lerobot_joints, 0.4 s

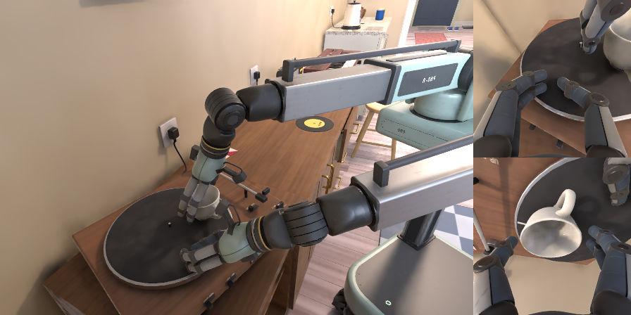R joints 5 93 255 -15 -79 -41, 781 -302 146, 21 -27 -94, 80 60 0, 111, tips 0 -65 146, 12 64 147, -12 64 147. L joints -18 81 261 46 -31 18, 849 -194 109, 63 -59 -50, -76 -59 -27, 16, tips 0 17 146, 12 -16 146, -12 -16 146. Torso joints 571. Camera 933 175 563, -40 -74 -54, -86 50 -6
{"right_j1.pos": 4.8, "right_j2.pos": 93.2, "right_j3.pos": 254.7, "right_j4.pos": -15.5, "right_j5.pos": -79.3, "right_j6.pos": -40.8, "right_grip.pos": 88, "right_thumb_x.pos": 0.0, "right_thumb_y.pos": -64.7, "right_thumb_z.pos": 145.8, "right_index_x.pos": 11.5, "right_index_y.pos": 63.8, "right_index_z.pos": 146.6, "right_middle_x.pos": -11.5, "right_middle_y.pos": 63.7, "right_middle_z.pos": 146.6, "left_j1.pos": -18.3, "left_j2.pos": 80.8, "left_j3.pos": 260.8, "left_j4.pos": 45.9, "left_j5.pos": -30.9, "left_j6.pos": 17.8, "left_grip.pos": 12, "left_thumb_x.pos": 0.0, "left_thumb_y.pos": 16.9, "left_thumb_z.pos": 145.6, "left_index_x.pos": 11.5, "left_index_y.pos": -15.9, "left_index_z.pos": 146.4, "left_middle_x.pos": -11.5, "left_middle_y.pos": -15.9, "left_middle_z.pos": 146.4, "t1.pos": 571.2}

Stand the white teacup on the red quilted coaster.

{"right_j1.pos": 4.8, "right_j2.pos": 91.9, "right_j3.pos": 253.7, "right_j4.pos": -15.5, "right_j5.pos": -77.9, "right_j6.pos": -40.6, "right_grip.pos": 88, "right_thumb_x.pos": 0.0, "right_thumb_y.pos": -64.9, "right_thumb_z.pos": 145.7, "right_index_x.pos": 11.5, "right_index_y.pos": 63.5, "right_index_z.pos": 146.7, "right_middle_x.pos": -11.5, "right_middle_y.pos": 63.5, "right_middle_z.pos": 146.7, "left_j1.pos": -18.3, "left_j2.pos": 80.6, "left_j3.pos": 261.6, "left_j4.pos": 46.1, "left_j5.pos": -30.7, "left_j6.pos": 17.5, "left_grip.pos": 13, "left_thumb_x.pos": 0.0, "left_thumb_y.pos": 17.4, "left_thumb_z.pos": 145.1, "left_index_x.pos": 11.5, "left_index_y.pos": -16.2, "left_index_z.pos": 146.5, "left_middle_x.pos": -11.5, "left_middle_y.pos": -16.2, "left_middle_z.pos": 146.5, "t1.pos": 571.2}
